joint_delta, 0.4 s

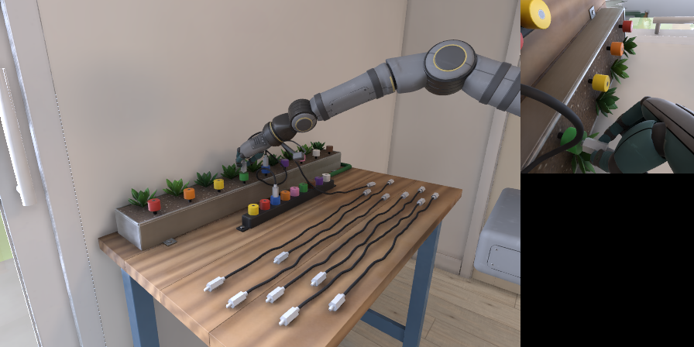R joints -1 62 30 60 -63 11 -22, 726 191 121, 65 -30 -70, 42 91 0, 1, tips 12 31 103, 13 52 105, 6 38 53. Torso joints 545. Base. Camera 128 773 354, 65 -70 -30, -73 -68 -1

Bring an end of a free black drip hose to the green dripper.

R501502505498502506494506t500496500i500503500m500500500 B500500500
